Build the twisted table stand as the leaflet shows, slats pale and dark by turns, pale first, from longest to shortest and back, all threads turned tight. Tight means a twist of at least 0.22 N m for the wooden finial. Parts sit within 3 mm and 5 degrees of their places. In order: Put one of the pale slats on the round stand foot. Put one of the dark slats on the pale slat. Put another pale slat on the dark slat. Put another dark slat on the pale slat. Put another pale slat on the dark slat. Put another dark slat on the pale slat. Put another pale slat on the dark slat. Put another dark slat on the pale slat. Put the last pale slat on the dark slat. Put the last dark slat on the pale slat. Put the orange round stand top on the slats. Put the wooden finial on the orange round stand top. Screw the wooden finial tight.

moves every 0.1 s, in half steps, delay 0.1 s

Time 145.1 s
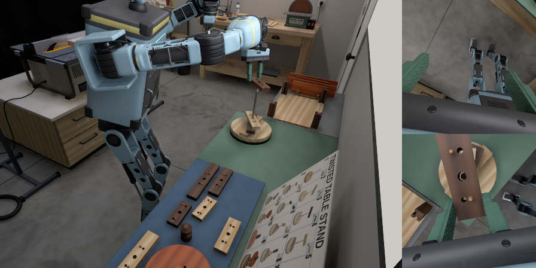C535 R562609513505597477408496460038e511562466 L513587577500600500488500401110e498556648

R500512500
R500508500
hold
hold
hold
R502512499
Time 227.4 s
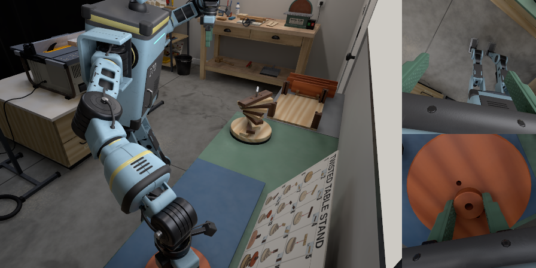C535 R493662330500600500565500424039e442580381 L513587577500600500488500401110e499556648

R502456499
R510428494
R524414489
R540416482
R553428484
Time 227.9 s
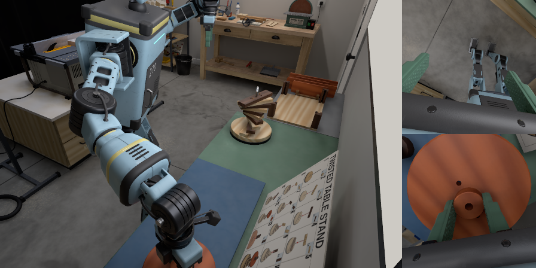C535 R496646328500600500565500424039e444576381 L513587577501600500488500401110e499556648

R554446506e548480512
R549460537e508476502
R543470568e476478495
R541472589
R543478600500502500500
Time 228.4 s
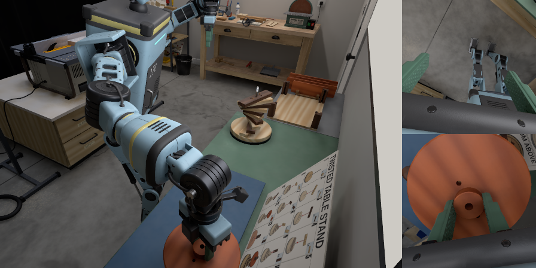C535 R509633337500600499565500424039e446571382 L513587577501600500488500401110e499556648

R547480602
R547478602502502499500
R544478602
R544476602
R547476602e532484507
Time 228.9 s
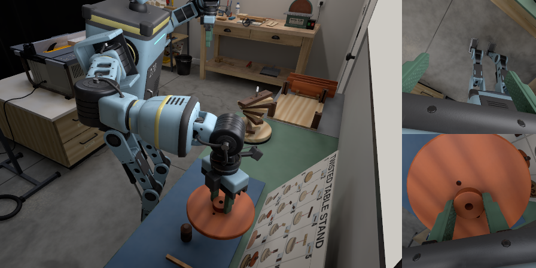C535 R521628364500600499564499423039e446569382 L513587577500600500488500401110e499556648

R547478602e535480510
R547478602500502500500e542480513
R544478602e546484516
R544476602e548480519
R544478602
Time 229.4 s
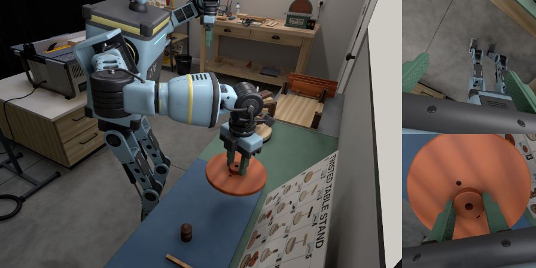C535 R533622392500600498563499422039e457564386 L513587577501600500488500401110e499556648

R546478601
R546478601502502499500
R544478602e559480535
R544476602e563476542
R546476601e564476549
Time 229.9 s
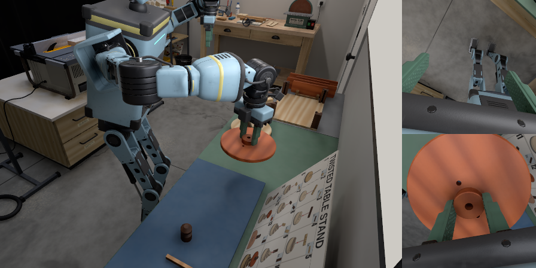C535 R545616419500600499562499422039e473559395 L513587577500600500488500401110e499556648

R547478602500502500500e566480555
R546476601500502500500e564482560
R544478602e562484564
R544478602e560486569
R543478600e556488574
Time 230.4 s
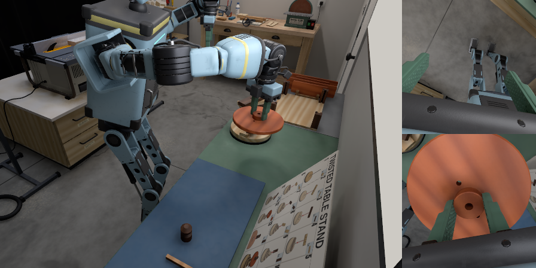C535 R557610447500600499561499421039e491554412 L513587577500600500488500401110e499557648

R545474599500502500500e550488580
R542480594e545492580
R536484583e538496575
R527484560e526498559
R517488538501500497500e515496538
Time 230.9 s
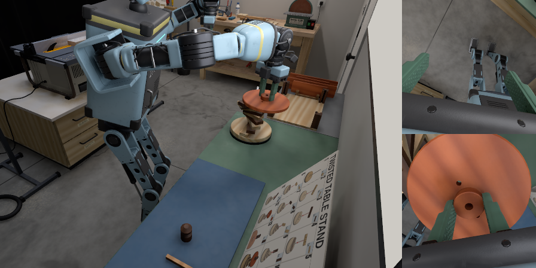C535 R568605471500600499561499421039e502552433 L513587577500600500488500401110e499556648

R508498518
hold
hold
R496498518
R494498542498500501500
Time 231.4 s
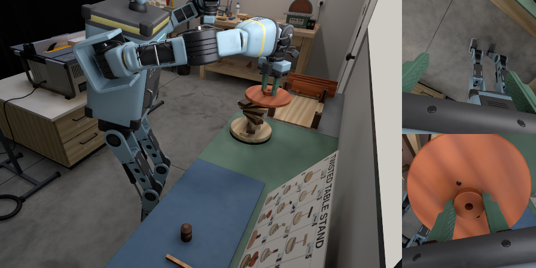C535 R569604475501600499560499420039e503552435 L513587577500600500488500401110e499556648

R491500569
R489500587497500499500
R489500594496500498500e515492563
R489500589497500499500e514494566
R491500569497500499500e510496554
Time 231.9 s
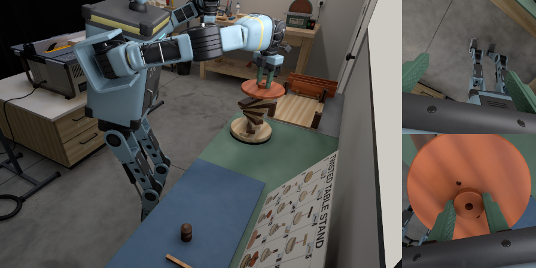C535 R567604496501600496561496421039e507551450 L513587577500600500488500401110e499556648

R494506547e508500539
R498508524
R498512508
R500514500
R500514500
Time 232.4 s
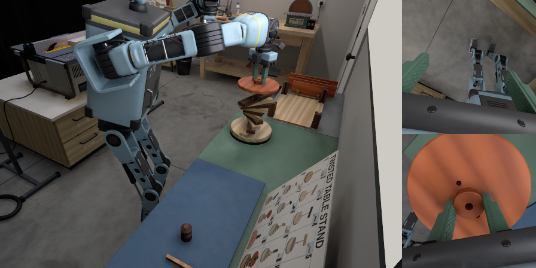C535 R565607505501600495560495420039e508552455 L513587577500600500488500401110e499556648

R500508500
hold
hold
R498510501
R499520503
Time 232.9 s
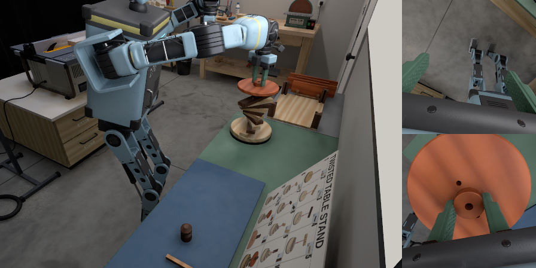C535 R565609505501600495561495421039e508553454 L513587577500600500488500401110e499556648

R498526501501500502500
R498526501
R500526500505500502500
R500522500507500501500
R499518498
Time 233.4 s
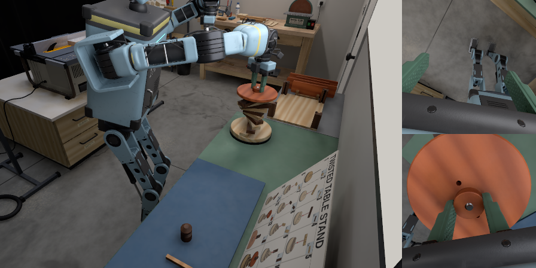C535 R566616505500600498561499420039e509558452 L513587577500600500488500401110e499556648

R499518498
R500512500
hold
hold
R500500500500500500521
hold
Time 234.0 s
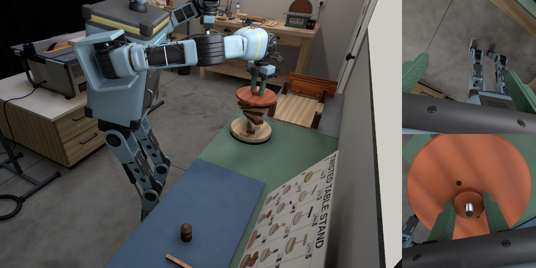C535 R565619505500600499561499420039e509559452 L513587577500600500488500401110e499556648

hold
hold
hold
hold
R500490500
R500470500
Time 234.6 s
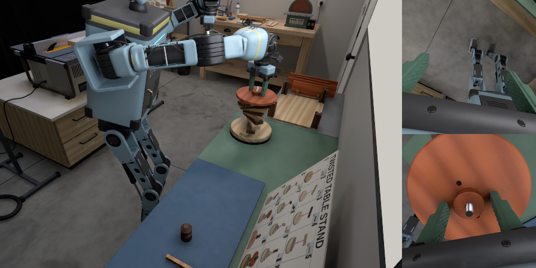C535 R565618505500600499561499420060e509559452 L513587577500600500488500401110e499556648

R501450497e494470506
R497440495e492464502
R491448484500496500500
R486474471500490500500
R480494452500486500500
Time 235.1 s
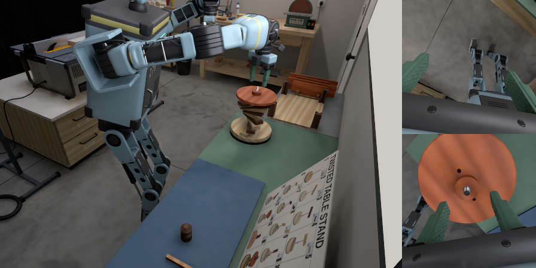C535 R564606501501600499563499423060e507552449 L513587577500600500488500401110e499556648

R471514436500482500500
R463524422500478500500e474502414
R457528412499474503500e467504409
R455528408499472503500e462512409
R454532407500472500500e455516408
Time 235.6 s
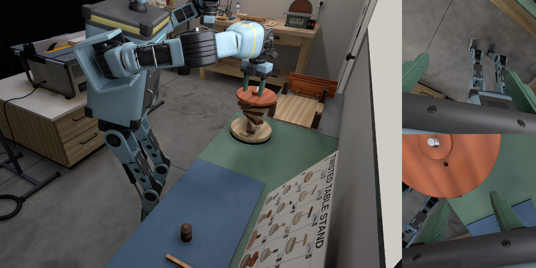C535 R554612480500600499578499438060e500553426 L513587577500600500488500401110e499557648

R454530407500474500497e449514414
R454532407500474500497e446518420
R454532407498472501500e443520424
R456530406499472503500e440520431
R456532406501474502500e435524434
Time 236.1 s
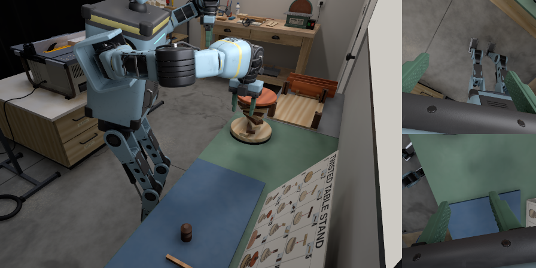C535 R542621454500600499592499460057e484558404 L513587577500600500488500401110e499557648

R456528406500474500500e428522438
R454532407498472501500e430524445
R455530408500472500500e426524450
R455530408500474500500e424524456
R453530405500474500500e423522461
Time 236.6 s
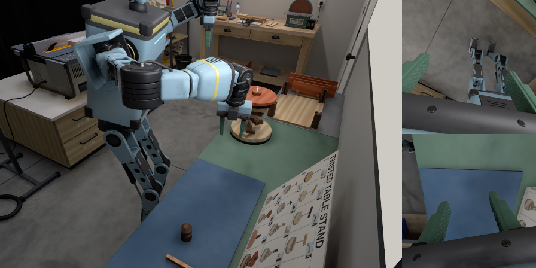C535 R530629429501600499599499485057e464565389 L513587577501600500488500401110e499556648

R454532407498472501500
R456530406498472501500
R454530407500474500497
R454530407500474500500
R454530407500472500500
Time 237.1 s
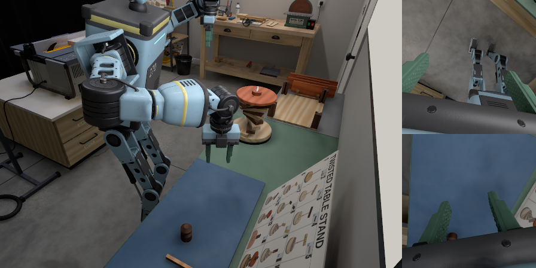C535 R517637404500600500599500510054e444571381 L513587577500600500488500401110e499556648

R455532408498472501500
R457532407498472501500
R456530406500472500500
R454528407500474500500
R456530410500474500500
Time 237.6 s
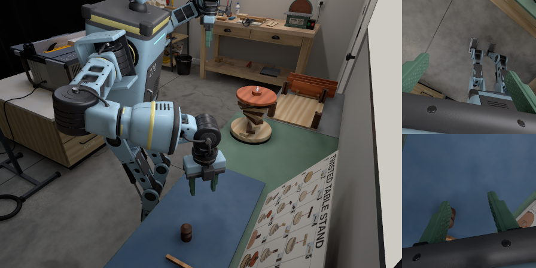C535 R505646378499600500594500535054e429575380 L513587577500600500488500401110e499556648

R460528417500476500500
R467522429499478498500
R474516446497484499500
R482512464498490501500
R491508480500494500500
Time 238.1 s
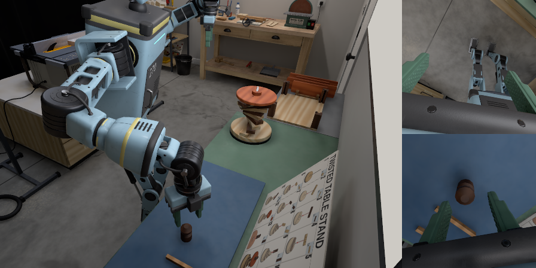C535 R497651361499600500586501551054e425576380 L513587577500600500488500401110e499556648

R496502493
R499500498
hold
hold
R501516502
R501534506500498500500
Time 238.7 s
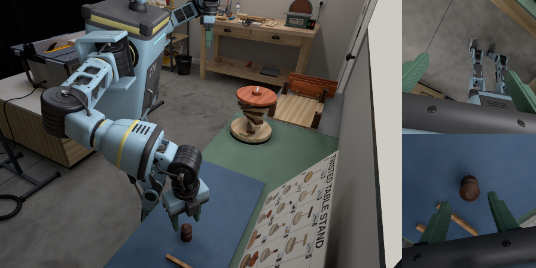C535 R497652360500600500586500552054e425576380 L513587577500600500488500401110e499556648

R500546504
R501552502
R500546500
R500534500
R500518500
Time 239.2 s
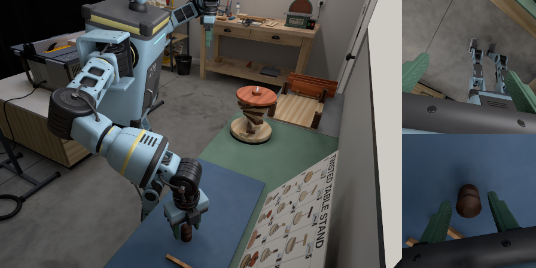C535 R497664361500600500585500553054e429578380 L513587577500600500488500401110e499556648

hold
hold
R498500501500500500460
R500500500500500500460
R500500500500500500460
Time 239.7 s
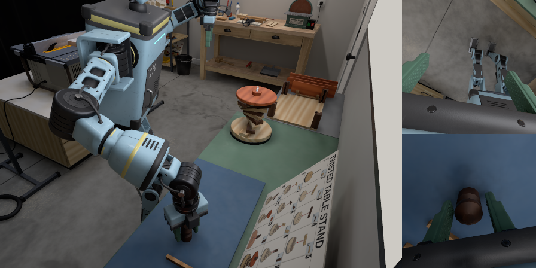C535 R497666361500600500585500553034e429578380 L513587577500600500488500401110e499556648

R500500500500500500466
hold
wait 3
R500482500
R501460502
R505440509500498500500
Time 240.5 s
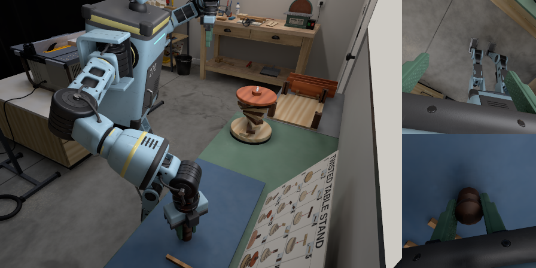C535 R497661361500600500585500553033e427577380 L513587577500600500488500401110e499556648

R510430522500496500500
R519436542501490502500
R528446562501484502500
R536452576500480500500
R540450583500480500500
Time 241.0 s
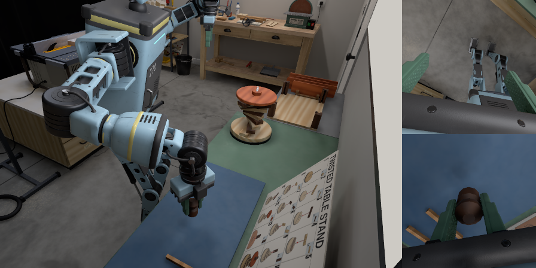C535 R503645374500600500579500562033e427576380 L513587577500600500488500401110e499556648

R541450585501480502500
R540450587501478502500
R540452587500478500500
R540454587500478500500e553482504
R541456589500478500500
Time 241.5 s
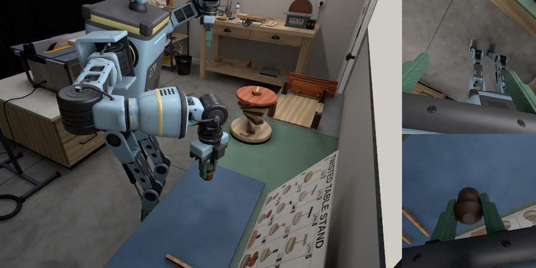C535 R513632397499600499565501576033e438573380 L513587577500600500488500401110e499556648

R544458590502478499500
R542462591503478501500
R543466593501476502500
R543470593500476500500
R544472594500478500500
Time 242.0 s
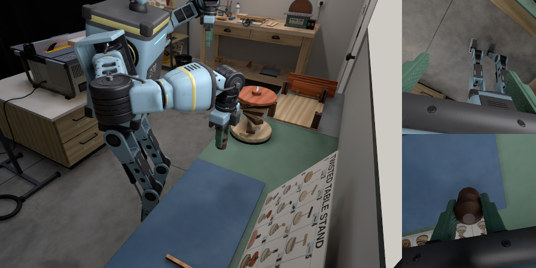C535 R525622422499600499547501588033e457568385 L513587577500600500488500401110e499556648

R544476594500478500500e579478538
R545478596502476499500e578476543
R545480596502476499500e576480549
R545480596500476500500e577484555
R545480596500476500500e573484560
